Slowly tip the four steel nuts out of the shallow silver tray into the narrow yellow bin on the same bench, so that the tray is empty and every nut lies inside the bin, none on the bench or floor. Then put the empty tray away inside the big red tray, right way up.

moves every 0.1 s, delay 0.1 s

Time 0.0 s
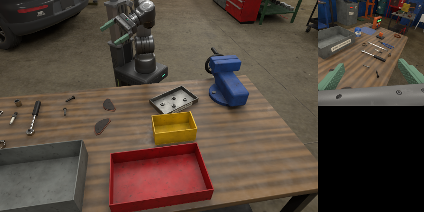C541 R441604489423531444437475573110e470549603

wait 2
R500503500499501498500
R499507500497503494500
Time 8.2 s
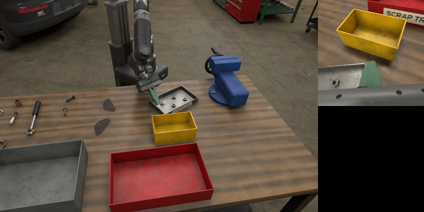C541 R499664439543567440419500442000e478553536

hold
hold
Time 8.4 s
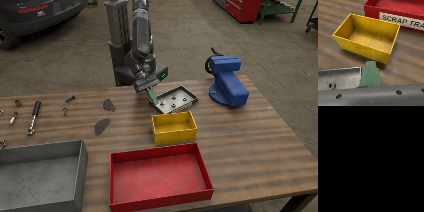C541 R498662437544567440419501442000e478553536

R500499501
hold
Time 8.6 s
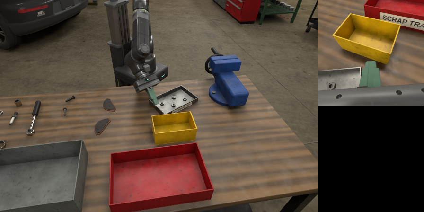C541 R498662437543567440419500442000e478553536

R500500503500500500540
R500502507
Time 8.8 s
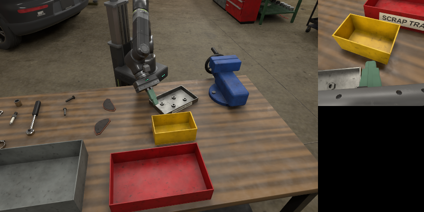C541 R498662437543567440419500442000e478553536

R499504515
R497509525
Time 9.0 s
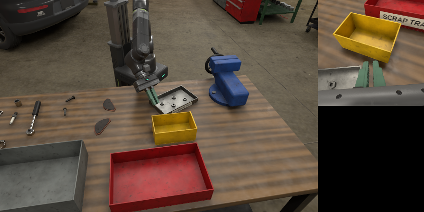C541 R498663438543567440419500442019e478553536

R496513532
R496515535
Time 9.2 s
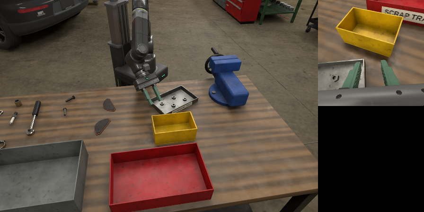C541 R497665444543567440419500442040e477552538

R500519525
R506523508
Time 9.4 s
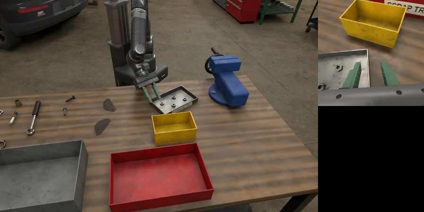C541 R496669451543567440419500442040e476552540

R512525494
R514523486
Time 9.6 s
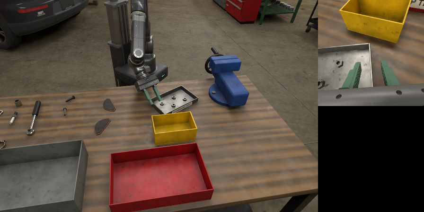C541 R498674452543567440419500442040e476553537

R512519485
R509513488
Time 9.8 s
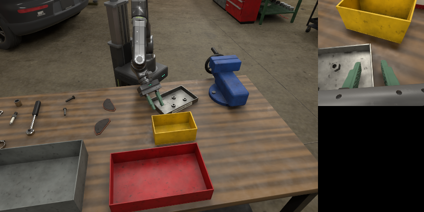C541 R501679448543567440419500442040e476556530

R506507493
R504503497
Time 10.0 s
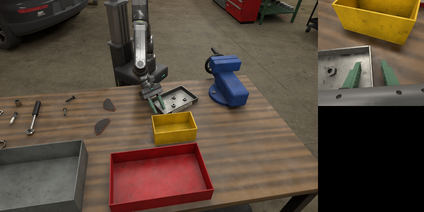C541 R502682446543567440419500442040e477558525

hold
hold
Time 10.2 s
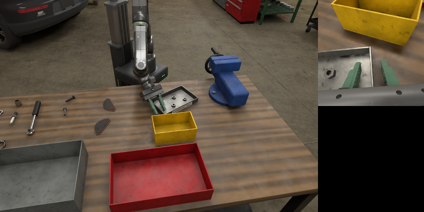C541 R503682445543567440419500442040e478559524

R500500501499500500460
hold
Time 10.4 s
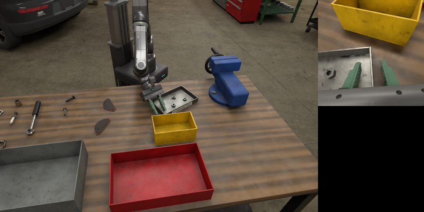C541 R503682445543567440419500442040e478559524

hold
hold
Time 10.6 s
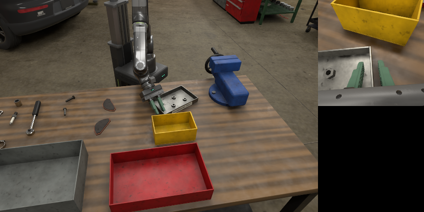C541 R503683445543567439419500442018e477559523

hold
hold
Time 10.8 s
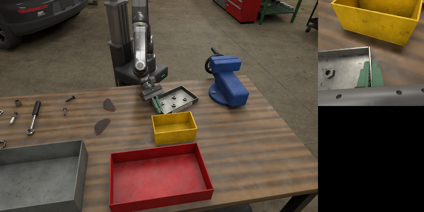C541 R503683445543567439419500442004e477559523

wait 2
R500498501
R500496501
R500491501
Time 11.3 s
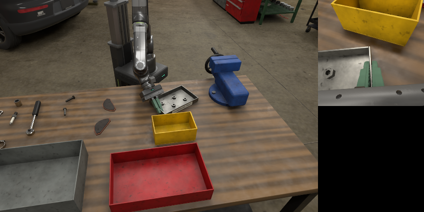C541 R503682445543567439419500442004e477559524

R500486501
R500481502
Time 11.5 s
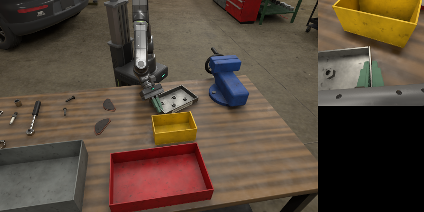C541 R503680445543567439419499442004e478558525

R500476502
R500474501
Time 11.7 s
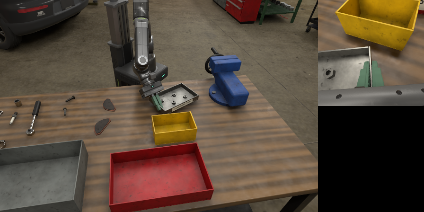C541 R503676445543567439419499442004e478556528

R500475501
R500479501
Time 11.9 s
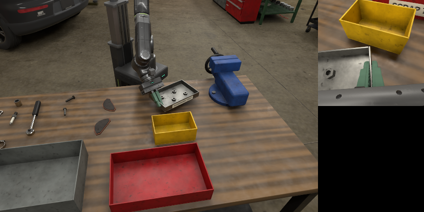C541 R503671445543567439419499442004e479554533

R500484501
R501490502
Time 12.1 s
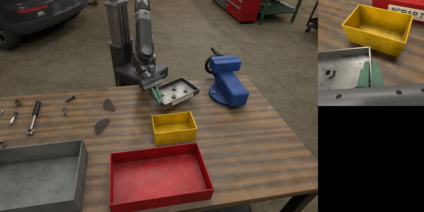C541 R503667445543567439419499442004e479553537

R501494502501500499500
hold
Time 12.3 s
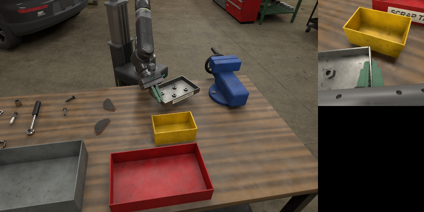C541 R503665445543567439419499442004e479552539

hold
hold
R500497501
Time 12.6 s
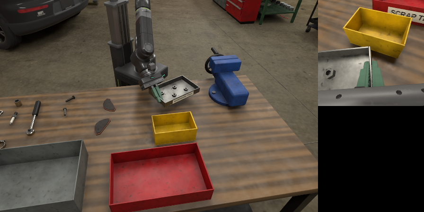C541 R503665445543567439419499442004e479552540

R499495499
R495492495
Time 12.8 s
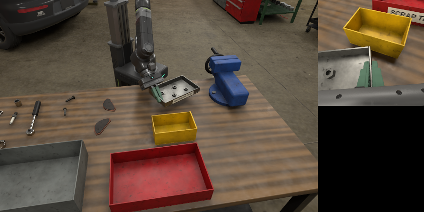C541 R503664445543567439419499442004e479552540

R491489489501500499500
R485487480
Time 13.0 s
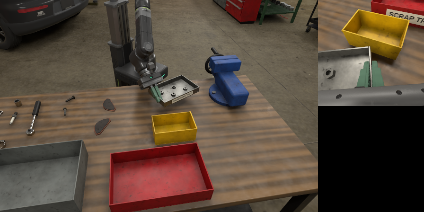C541 R501663443543567439419499442004e479552540

R480486473501501499500
R475489467
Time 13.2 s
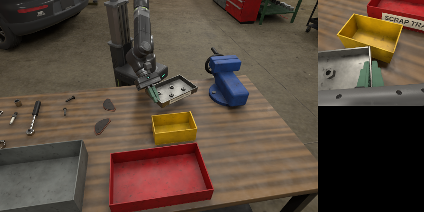C541 R498660438543567440419500441004e478552539

R473492464
R472496462
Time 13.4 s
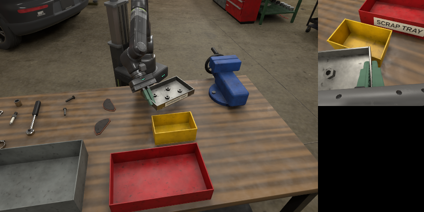C541 R492658430543567440419500442004e477553535

R472497462
R471498462
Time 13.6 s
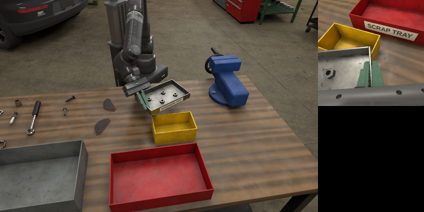C541 R486658421543567440419500442004e475556529

R471498462
R472499462
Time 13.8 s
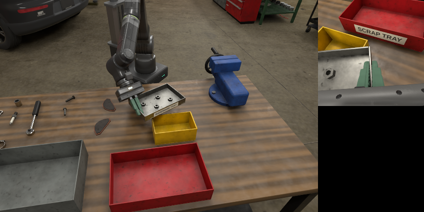C541 R478658411543567440419500442004e471561519

R472498462
R473497463
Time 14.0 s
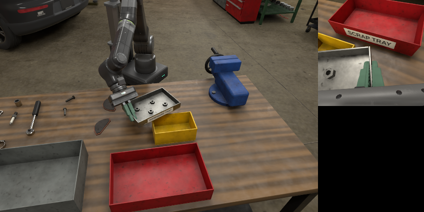C541 R474658404543567440419500442004e469564516

R474496465500500500500
R479493470500499502500
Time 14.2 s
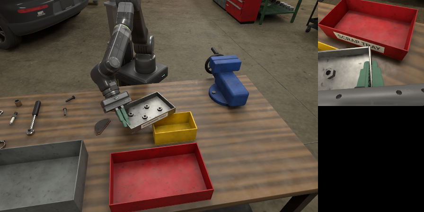C541 R468657396543567440419500442004e467568510

R485489475499499505500
R493483483499498508500
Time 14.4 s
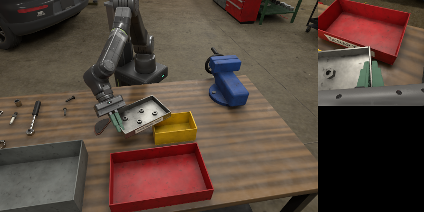C541 R463656389542568440419498441004e464572505

R499479489499497510500
R503477493499497511500
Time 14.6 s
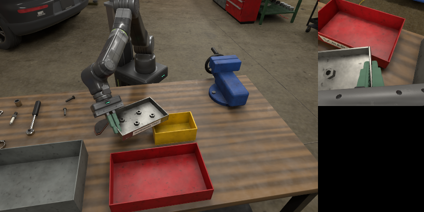C541 R462653386538571440421491439004e465574504

R505477495499496512500
R508476495500496512500
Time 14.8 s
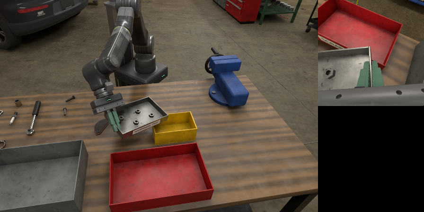C541 R463648384533573440424483437004e467573504

R509477495500496512500
R510478496499497513500
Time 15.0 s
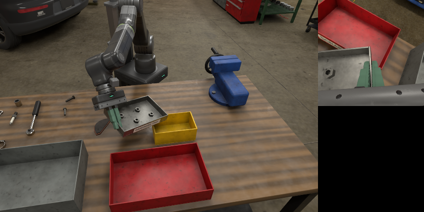C541 R465643382528576441428476435004e470572505

R511479497499496513500
R513479497499496512500
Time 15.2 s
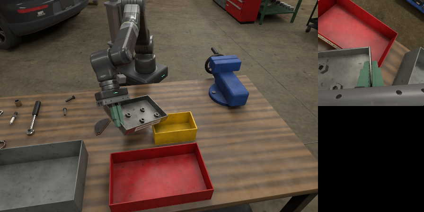C541 R467639381521578441433467433004e473572505

R513480496500496512500
R514480497500496512500
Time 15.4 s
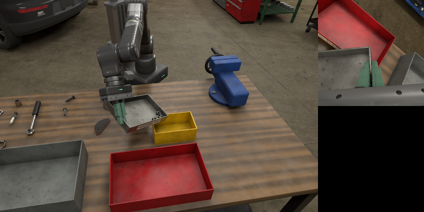C541 R470635380516579440439460432004e476571506

R515482498499496512500
R516483498499496513500
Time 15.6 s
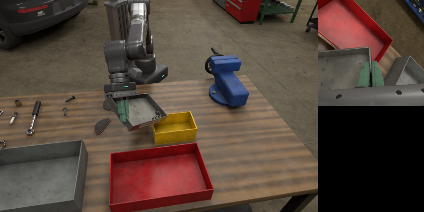C541 R473631379510580440445454430004e478571505

R517483498499497513500
R518485499500497512500
